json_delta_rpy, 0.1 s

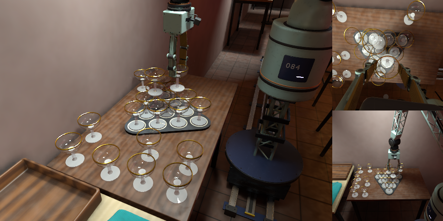R 396 -483 232, -1 1 -100, -100 9 1, 87. Base. Camera 1268 -163 647, -75 -33 -57, -40 92 0

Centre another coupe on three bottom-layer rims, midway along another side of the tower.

{"arm": {"position": {"x": 1.6, "y": -2.0, "z": -4.4}, "grip": 0.44}}
